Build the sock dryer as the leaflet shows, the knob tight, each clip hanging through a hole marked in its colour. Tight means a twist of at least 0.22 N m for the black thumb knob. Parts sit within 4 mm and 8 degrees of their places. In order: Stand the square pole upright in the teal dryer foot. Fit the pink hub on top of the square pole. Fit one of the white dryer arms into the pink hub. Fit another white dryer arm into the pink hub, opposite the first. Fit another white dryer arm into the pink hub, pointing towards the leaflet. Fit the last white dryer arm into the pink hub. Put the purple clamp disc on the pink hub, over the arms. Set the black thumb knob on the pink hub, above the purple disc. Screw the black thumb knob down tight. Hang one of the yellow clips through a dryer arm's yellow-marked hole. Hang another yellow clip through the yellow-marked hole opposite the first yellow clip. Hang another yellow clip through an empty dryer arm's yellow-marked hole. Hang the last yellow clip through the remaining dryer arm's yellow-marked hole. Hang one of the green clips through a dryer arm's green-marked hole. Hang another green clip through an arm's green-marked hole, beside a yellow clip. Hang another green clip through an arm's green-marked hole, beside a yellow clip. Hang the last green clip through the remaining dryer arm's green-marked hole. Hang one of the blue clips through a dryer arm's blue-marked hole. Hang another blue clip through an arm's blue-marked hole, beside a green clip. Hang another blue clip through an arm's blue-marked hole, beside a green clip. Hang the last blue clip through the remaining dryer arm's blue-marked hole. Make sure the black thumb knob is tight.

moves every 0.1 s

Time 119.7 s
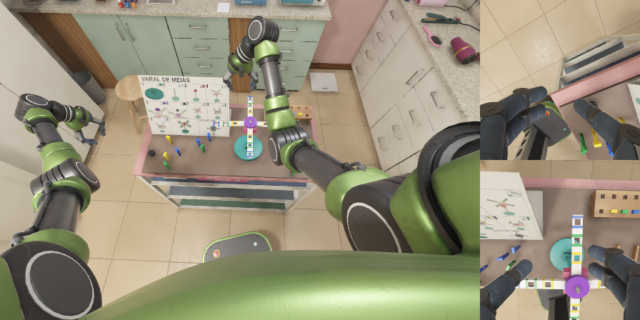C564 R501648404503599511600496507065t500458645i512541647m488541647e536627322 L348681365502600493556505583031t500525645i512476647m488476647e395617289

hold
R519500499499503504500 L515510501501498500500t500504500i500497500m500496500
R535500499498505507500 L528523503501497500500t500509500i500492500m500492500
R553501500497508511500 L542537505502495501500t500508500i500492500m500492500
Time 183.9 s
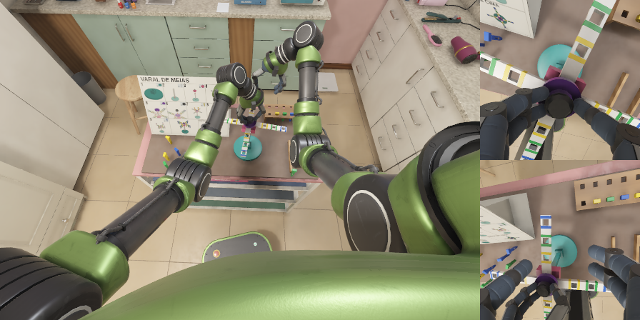C564 R526649404486599506599515492065t500458645i512541647m488541647e551630319 L510668379499600500599501517028t500523645i512479647m488478647e465627295

L498499498500457500500i500497500
L498499498501451500500i500497500
L498500498501449500500
L499499499501451500500t500497500i500504500m500505500
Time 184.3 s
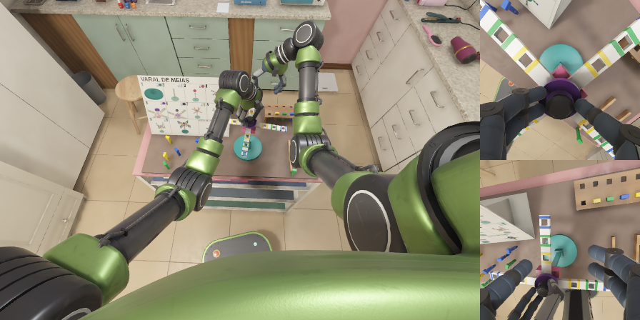C564 R526649404486599506599515492065t500458645i512541647m488541647e551631320 L510668380499600499583501556034t500526645i512476647m488475647e465631290

L500499499501465500500t500496500i500505500
Lm500505500
Lt500501500i500502500m500502500
L499499499500503500500t500498499i500501499m500503498
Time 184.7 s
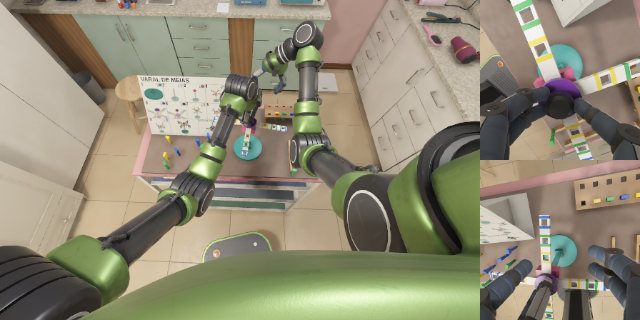C564 R526649404486599506599515492065t500458645i512541647m488541647e551630320 L510668380499600500557501582028t500524645i512480647m488478647e467633288

L499499498500524500500t500495498i500503498m500505498
L499499499500546500500i500503499
L500499499500563499500t500494499
L501498499500568499500t500496500
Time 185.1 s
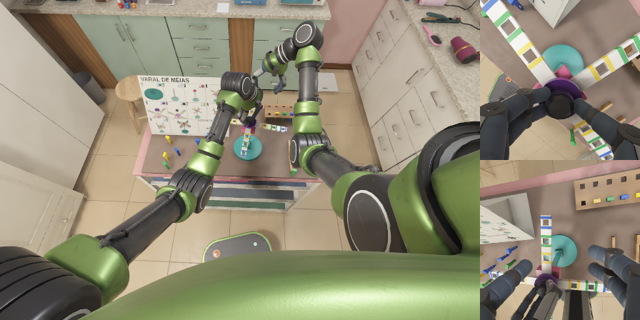C564 R526649404486599506599515492065t500458645i512541647m488541647e551630320 L510668379498600499583502556025t500523644i512481646m488479646e465631291

L501498499500552498500t500499500i500501500m500501500
L501498499500529498500t500501500i500499500m500499500
L499498499500497499500t500503500i500498500m500498500
L499498499500473500500
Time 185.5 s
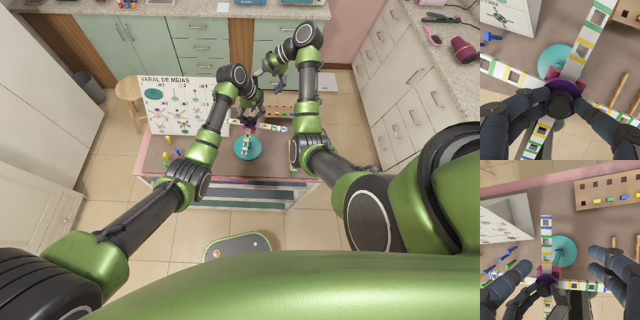C564 R526649404486599506599515492065t500458645i512541647m488541647e551630319 L510668379500600500599501517028t500524645i512480646m488477647e465627295

L498499498500457500500
L499499498501451500500t500499500
L498499498501449500500t500499500i500498500m500498500
L499499499501451500500t500497500i500503500m500504500
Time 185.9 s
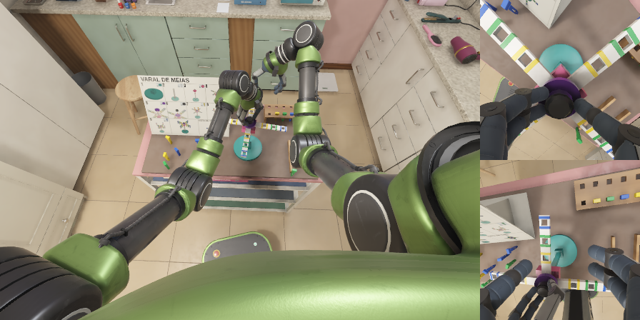C564 R526649404486599506599515492065t500458645i512541647m488541647e551631320 L510668380499600499579501561030t500525645i512478646m488477647e465631290

L499499499501465500500t500496500m500505500
Lm500505500
L499499499501494500500t500499500i500499500m500501500
L499499499500503500500t500497499i500501500m500503499
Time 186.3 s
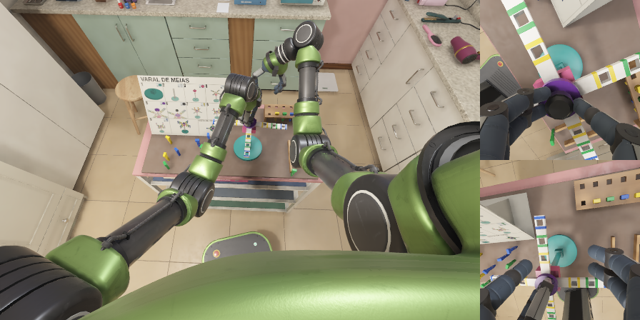C564 R526649404486599506599515492065t500458645i512541647m488541647e551630320 L509668380500600500557501582026t500523645i512481646m488478647e466633288

L500499498500524500500t500494498i500503499m500505498
L500499498500546500500t500493498i500505499m500507498
L501499499500563500500t500492498i500506499m500508498
L501499499500568499500i500505499
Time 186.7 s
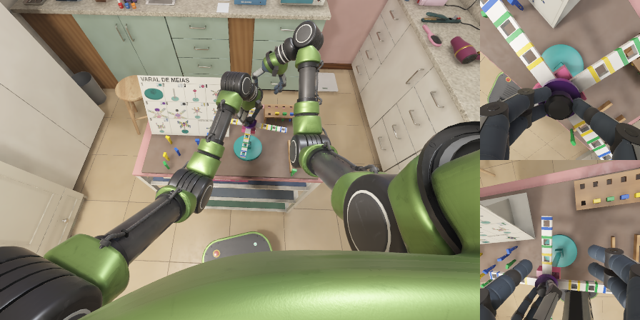C564 R526649404486599506599515492065t500458645i512541647m488541647e551630320 L510668379498600499583502556024t500522645i512482646m488479647e465631291

L501498500500551498500
L500498499500530498500
Lt500495499i500502499m500506498
hold
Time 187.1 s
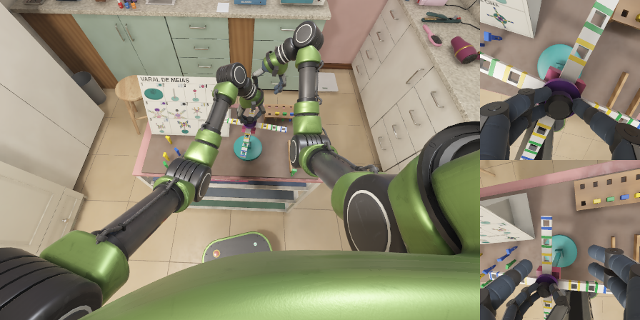C564 R526649404486599506599515492065t500458645i512541647m488541647e551630319 L510668379499600500599501514024t500522645i512482646m488479647e465626296

hold
L499499499t500494498i500503499
Lt500493498i500504499m500507498
Lt500492498i500505499
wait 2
L499499498500501500500t500496499i500502499m500504499
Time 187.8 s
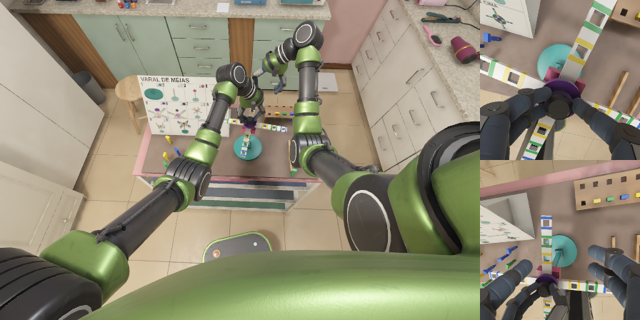C564 R526649404486599506599515492065t500458645i512541647m488541647e551630319 L510668380500600500599500514024t500521645i512482646m488479647e465626296

L499499498500499500500t500501500i500500499m500501500
L499499498500486500500t500502500i500498500m500498500
L499499499500470500500t500503500i500497500m500497500
L499499498500457500500t500503500i500496500m500496500
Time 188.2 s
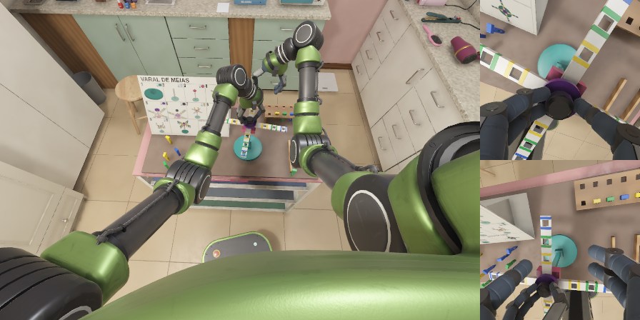C564 R526649404486599506599515492065t500458645i512541647m488541647e551630319 L510668380499600499595501531029t500524645i512480646m488476647e465628295

L499499498501450500500
L498499498501448500500i500497500
L498499499501451500500t500496500i500503501m500505500
L499498499501465500500t500495500
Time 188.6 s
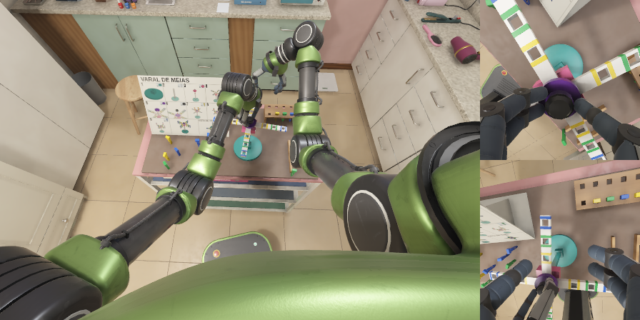C564 R526649404486599506599515492065t500458645i512541647m488541647e551630320 L510668380500600499565501576030t500524645i512478646m488476647e466632289

Lm500506500
L500499499501494500500i500501500m500502500
L500499499500503500500t500497499i500502499m500504499
L500500498500524500500t500494498i500504499m500506498
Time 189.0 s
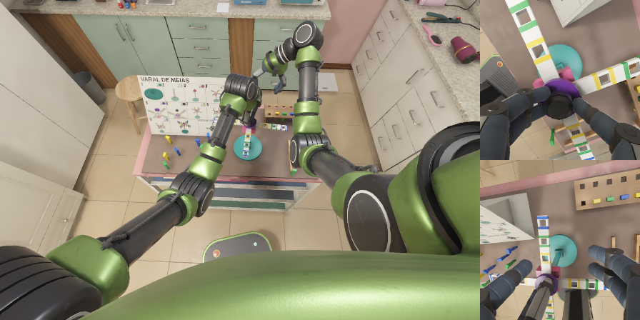C564 R526649404486599506599515492065t500458645i512541647m488541647e551630320 L510668380500600499558501581026t500522646i512481647m488478647e467633288

L500499498500546500500t500492497i500506498m500508497
L500499499500564500500
L500499499500568499500t500494498m500506498
L501498500500552498500t500498500i500501500m500502500
